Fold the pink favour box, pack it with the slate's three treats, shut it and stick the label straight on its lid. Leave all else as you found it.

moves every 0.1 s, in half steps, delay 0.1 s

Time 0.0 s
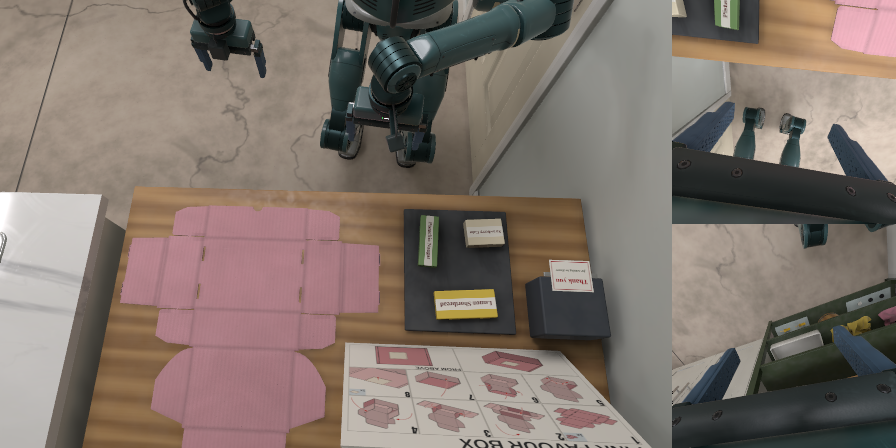C572 R439702407500600499599500483110e411643476 L517690357501600501401500517110e581647394

hold
R500496500 L500498500
R500490500e500490500 L500490500e500490500
R500478500e500476500 L500478500e500476500
R500468500e500466500 L500466500e500464500
R500458500e500460500 L500458500e500460500
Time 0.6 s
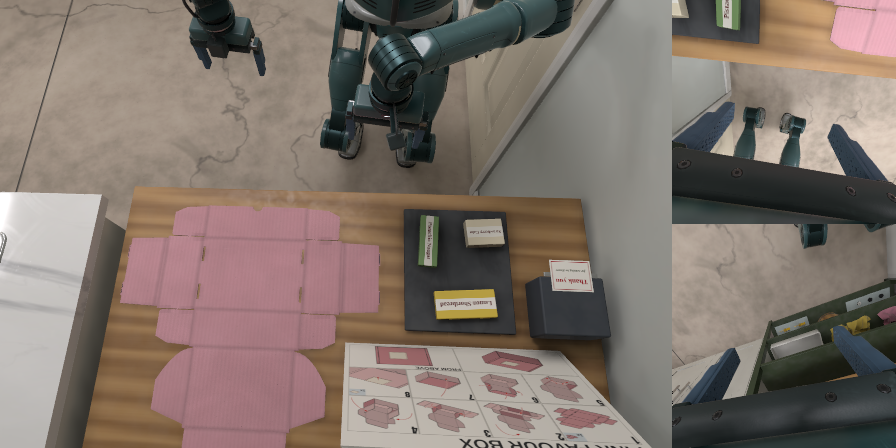C572 R439698407500600499599500483110e411638477 L517686357501600501401500517110e581643394

R500450500e502456500 L500450500e498456502
R500446500e502454500 L500448500e498456502
R500452500e502456500 L500452500e498456502
R500458500e500458500 L500458500e500458500
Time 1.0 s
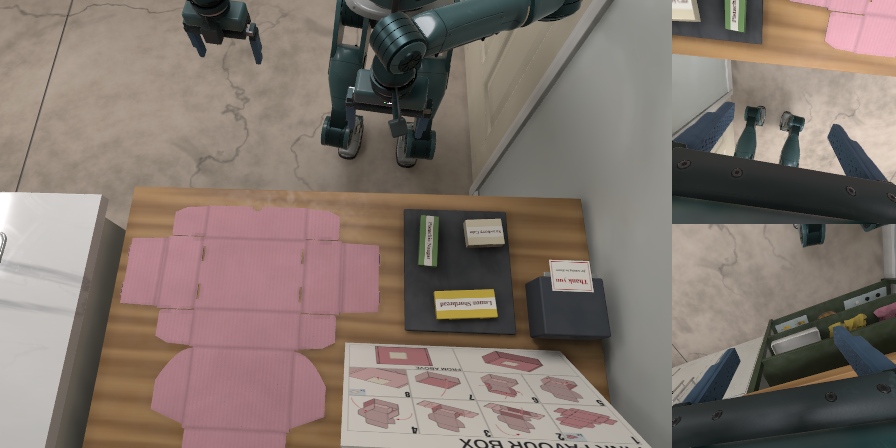C572 R439688407500600499599500483110e411629477 L517677357501600501401500517110e580634394

R500460500e500458500 L500458500e500458500
R500460500e500458500 L500460500e500458498
R500458500e500458500 L500458500e500458500
R500460500e500460500 L500460500e500460500
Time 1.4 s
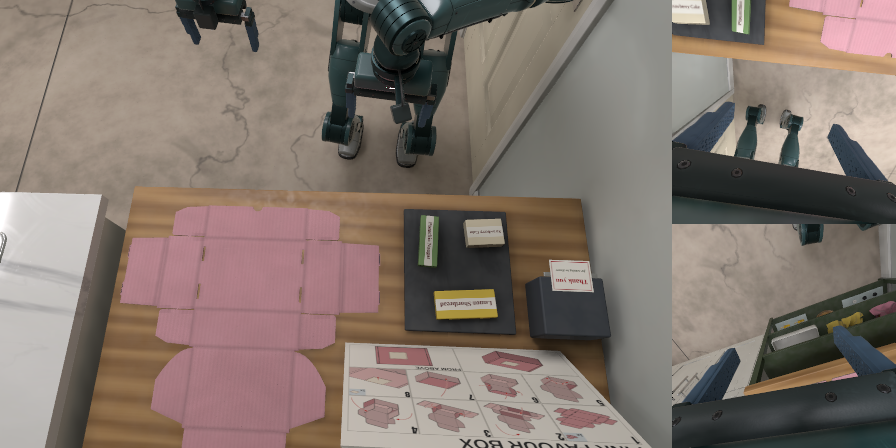C572 R439680407500600499599500483110e411620477 L517668357501600501401500517110e580625394

R500462500e500460500 L500462500e500460500
R500460500e500460500 L500460500e500460500
R500460500e500460500 L500460500e500460500
R500460500e500460500 L500458500e500460500
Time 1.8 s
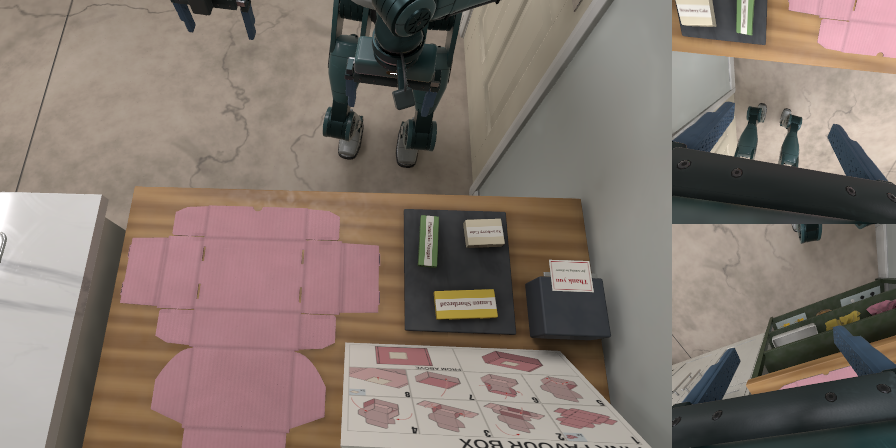C572 R439671407500600499599500483110e411612477 L517659357501600501401500517110e580616394

R500460500e500460500 L500460500e500458500
R500458500e500458500 L500460500e500458500
R500460500e500458500 L500460500e500460498
R500458500e500458500 L500458500e500458500
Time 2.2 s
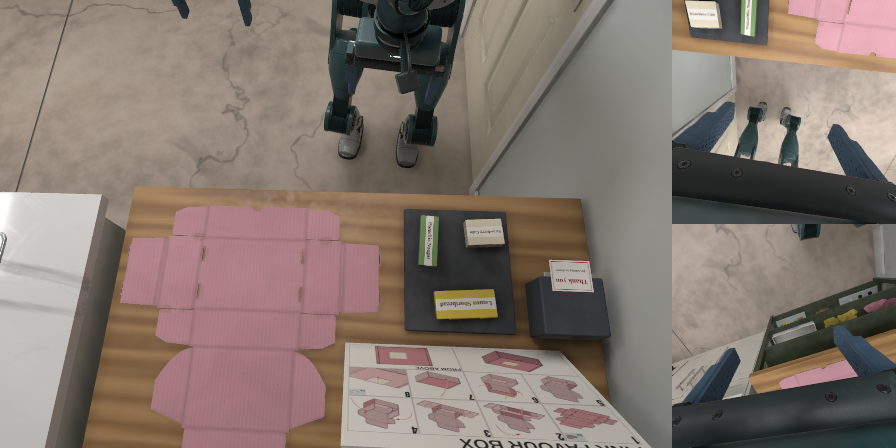C572 R439662407500600499599500483110e411603477 L517651357501600501401501517110e580608394

R500460500e500460500 L500460500e502458500
R500460500e500460500 L500460500e500458500
R500462500e498460500 L500462500e502460498
R500468500e498460498 L500468498e503460496
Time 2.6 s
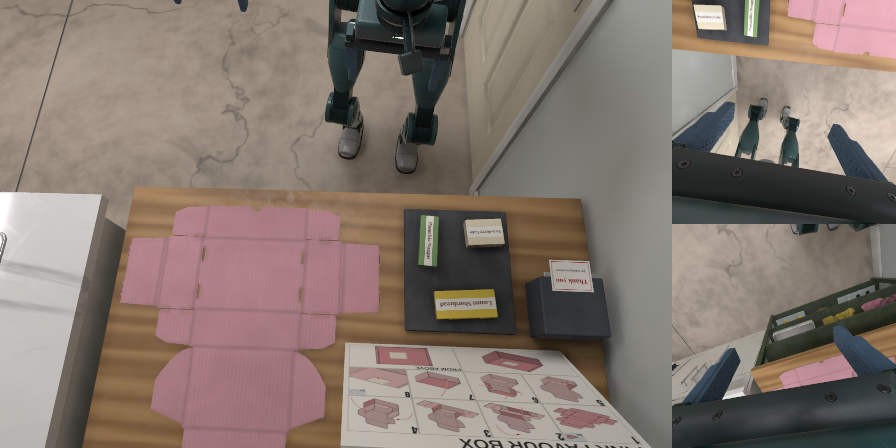C572 R439654407500600499599500483110e411594477 L517642357501600501401501517110e580599394

R500478500e498470498 L500478500e503472496
Le502486498
L500498500
hold
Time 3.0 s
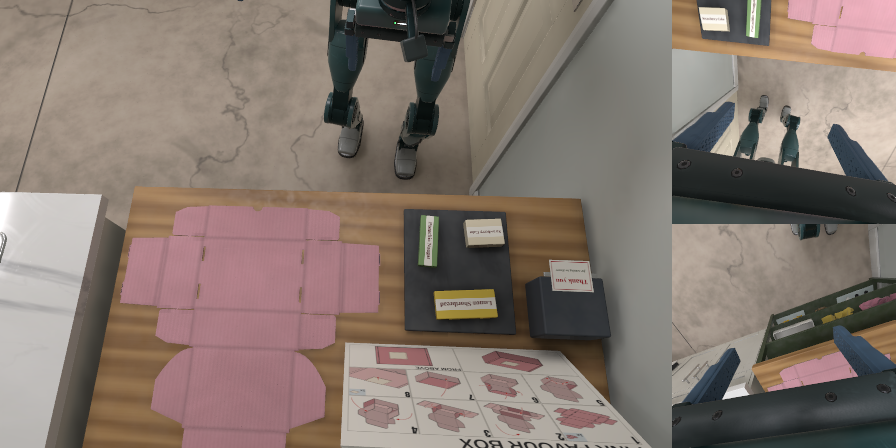C572 R439650407500600499599500483110e411590476 L517638357501600501401500517110e581595394

hold
hold
hold
B503497501
B507492502
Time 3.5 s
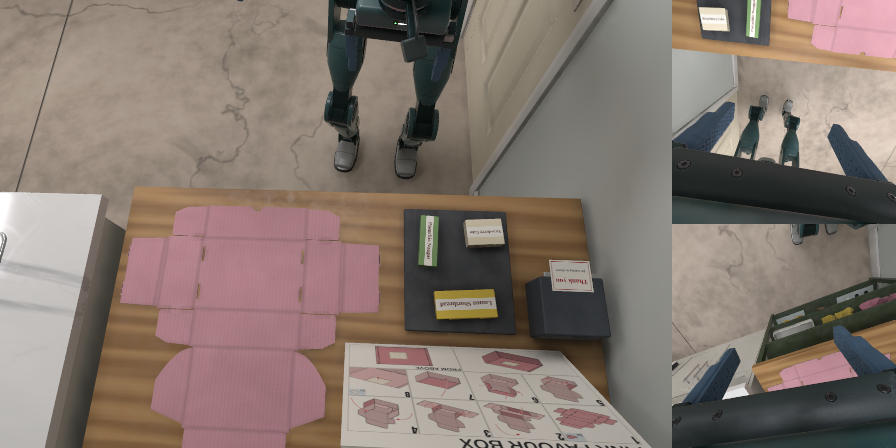C572 R439650406500600499599500483110e410590476 L517638356500600501401500517110e580595394

B511487503
B514483505
B518479506
B521475507
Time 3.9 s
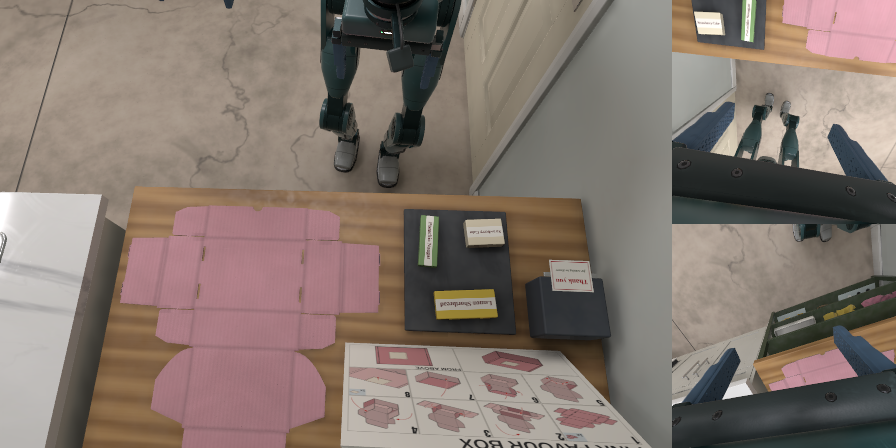C572 R432650401500600499599500485110e403590470 L511638352500600501401500515110e574595390

B524471507
B527468508
B529466509
B530465510
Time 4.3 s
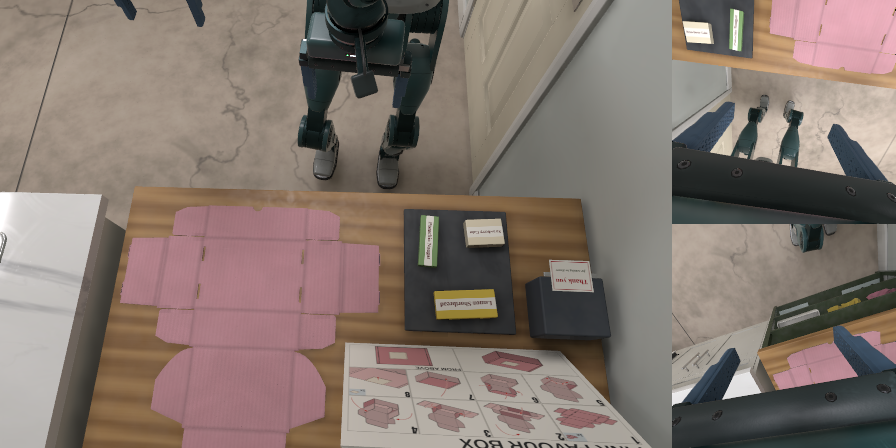C572 R419650389500600499599500487110e388590458 L499638342501600501401500513110e561595382

B532463511
B533462511
B533461510
B532461510
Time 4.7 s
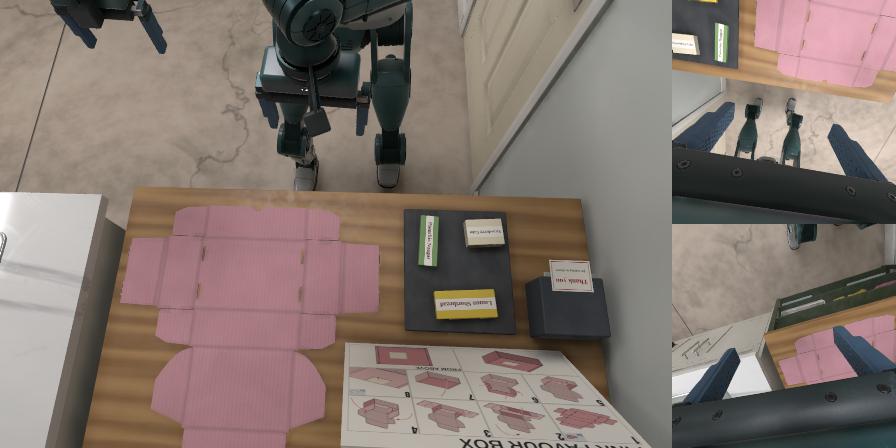C572 R404650375500600499599500490110e371590443 L486638330501600501400500510110e547595372

B532462510
B531464510
B529466509
B527468509
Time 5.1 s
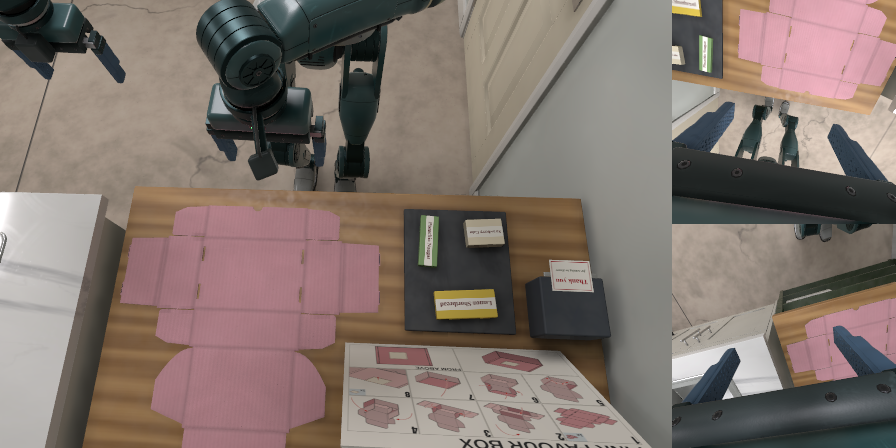C572 R390650361500600499600500493110e355590428 L473638318501600501400501507110e532595362

B525471508
B522474507
B519478506
B515482505
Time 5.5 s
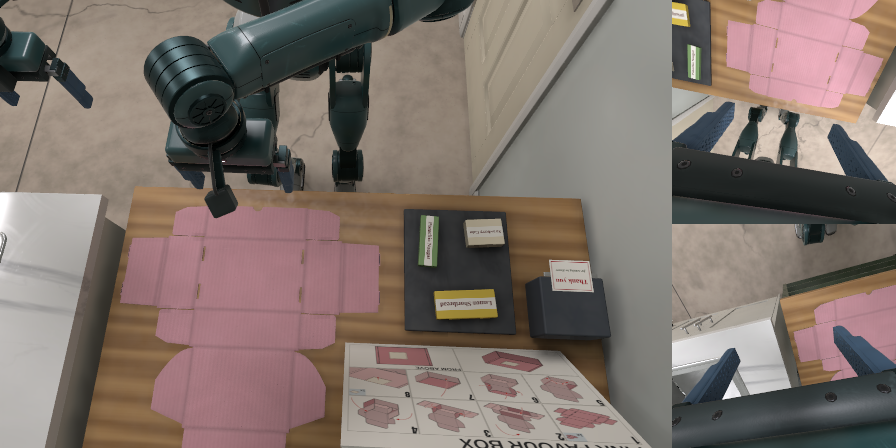C572 R380650350500600499600500495110e344590416 L463638310501600501400501505110e522595354

B511487504
B508491502
hold
hold
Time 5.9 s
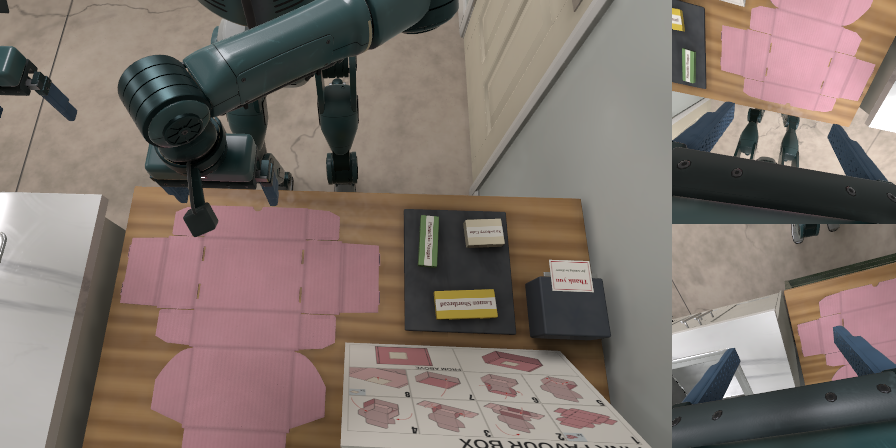C572 R376650346500600499600500496110e340590412 L460638306501600501400501504110e519595351

hold
hold
hold
hold
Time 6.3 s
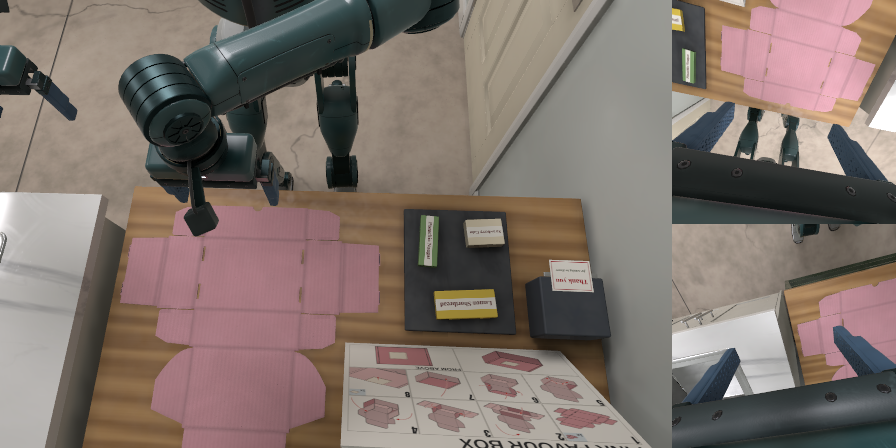C572 R377650346500600499600500496110e340590412 L460638306501600501400501504110e519595352

hold
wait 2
R498500498498498500500
R495502493496496501500
R490504486490494500500e497502508
